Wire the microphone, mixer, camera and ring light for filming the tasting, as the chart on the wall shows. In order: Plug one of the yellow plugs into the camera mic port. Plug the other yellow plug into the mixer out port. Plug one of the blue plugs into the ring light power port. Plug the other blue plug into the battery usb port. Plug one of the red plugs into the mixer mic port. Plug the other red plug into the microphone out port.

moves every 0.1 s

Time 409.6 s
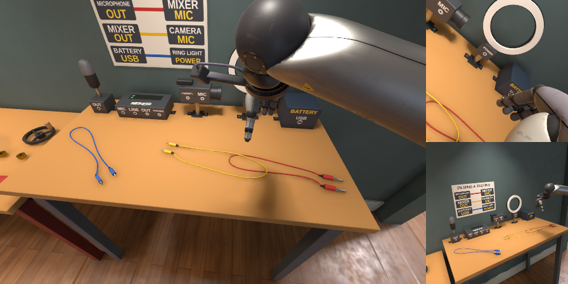C543 R522554324500600500542500591081t513490603i518589604m503590605r489590602e572530260 E525543

R499500500
R499497500
R499491500e500491500
R499482499e500482500
R499473499e500474500
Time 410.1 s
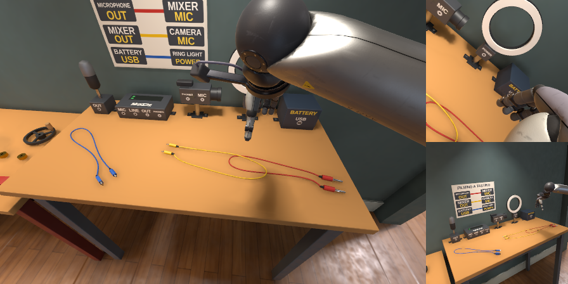C543 R522553324500600500542500591081t513490603i518589604m503590605r489590602e571530259 E525543

R499467499e499470499
R499466500e498470500
R499469500e499471500
R499471500e500472500
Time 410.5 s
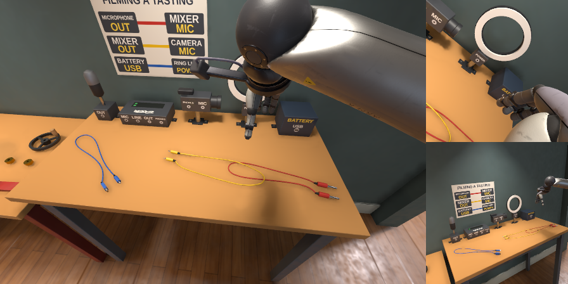C543 R522552324500600500542500591081t513490603i518589604m503590605r489590602e571529259 E525543

R499472500e500472500
R499474500e501473500
R499480500e502476501
hold
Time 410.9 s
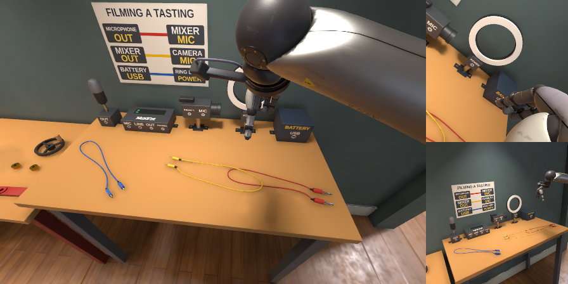C543 R522553324500600500542500591081t513490603i518589604m503590605r489590602e571528260 E525543

hold
hold
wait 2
Rm500498500
Ri498500500m500483498r500489501
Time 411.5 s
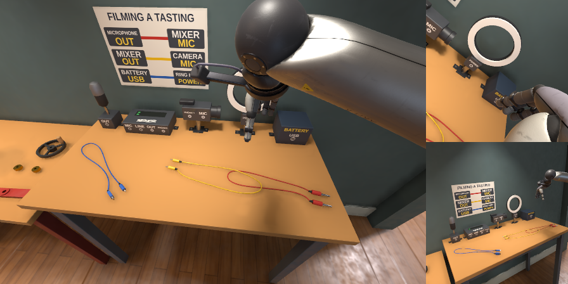C543 R522554324500600500542500591081t513490603i518589604m503589605r489590602e572530260 E525543

Ri496500500m500460486r500467495
Ri496500500m501453466r501449473
Ri497500500m502466461r502457459
Rm502486472r502478460
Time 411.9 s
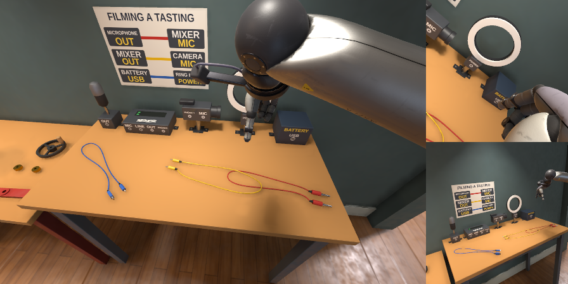C543 R522554324500600500542500591062t513490603i514589604m504540575r491539579e572530260 E525543

Rm501497488
Rm500500496
hold
Rm500500499 B501502504
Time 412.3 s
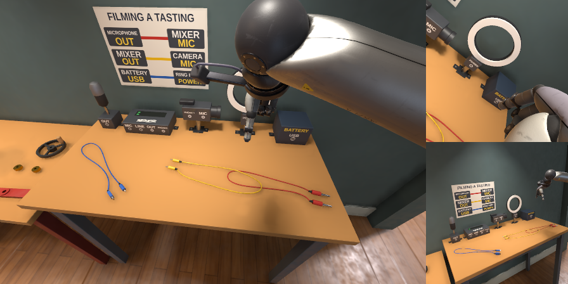C543 R522554324500600500542500591061t513489603i513589604m505537563r492533556e572530260 E525543

B504505515
B507510528
B510515540
B512520551
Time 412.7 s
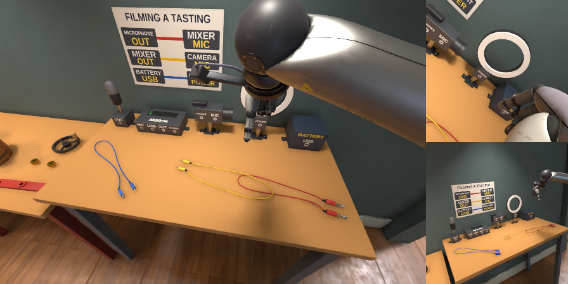C543 R521554324499600500542500591061t513489603i513589604m505537562r492533556e571530260 E525543

R498500501 B514523560
B516525567
B517527572
B517528575
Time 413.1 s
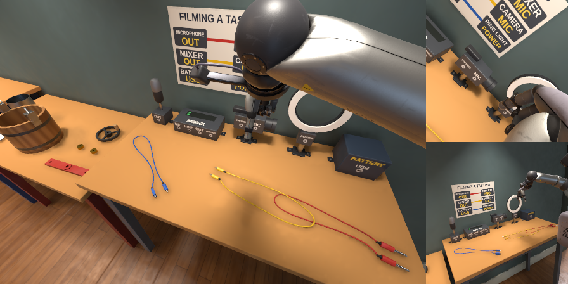C543 R522554324500600500542500591061t513489603i513589604m505537562r492533556e571530260 E525543

B517528575
B516527572
B515526566
B514523559
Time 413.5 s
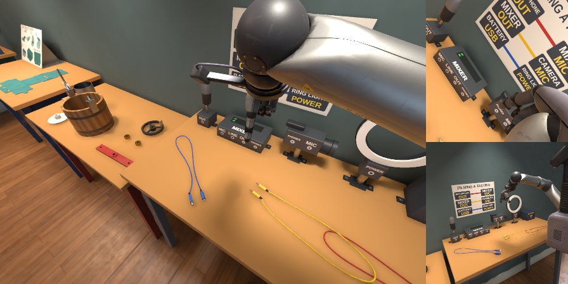C543 R522554324500600500542500591061t513489603i513589604m505537562r492533556e572530259 E525543

B512519550
B509514539
B507509527
B504505514
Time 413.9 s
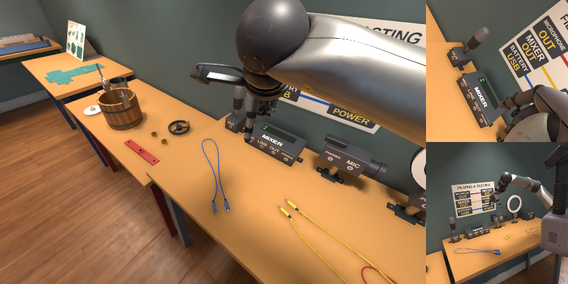C543 R522554324500600500542500591061t513489603i513589604m505537562r492533556e572530259 E525543

hold
hold
hold
hold
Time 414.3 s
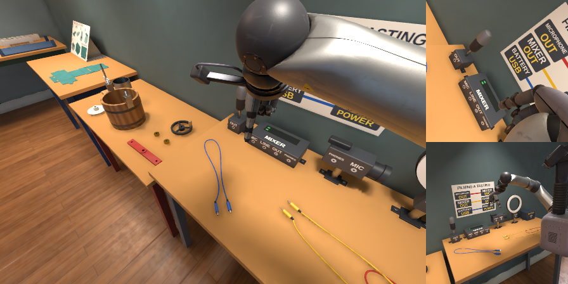C543 R522554324500600500542500591061t513489603i513589604m505537562r492533556e572530260 E525543

hold
R508512498500503500500t500505501i500496501
R518525494501505501500t500509500i500490498
R530541491502509502500t500511495i500487492
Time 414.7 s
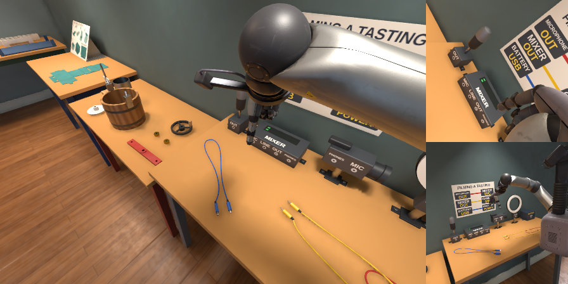C543 R524557324499600500544500590053t513494604i513583605m505537562r492533556e574531259 E525543

R539551489502511503500t500513489i500486487
R543558488502513503500t500512487i500489489
R544561487502513503500t500512491i500490494
R544562486502514503500t501511495i501490498
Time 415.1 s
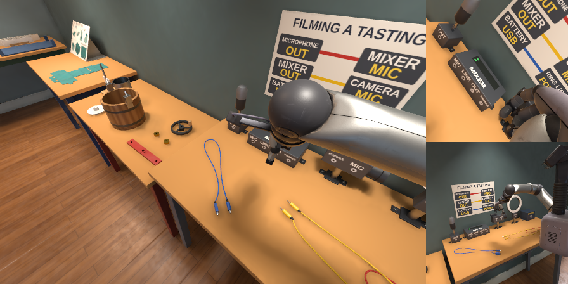C543 R537575320496600503556499583029t513510592i513567592m505537562r492533556e586538253 E525543

R544562486502514503500t501510499i501495500e534533479
R545562486502514502500t501504499i501495500
R545562486502513502500t500501500i500496500
R545562486502513502500i500496500
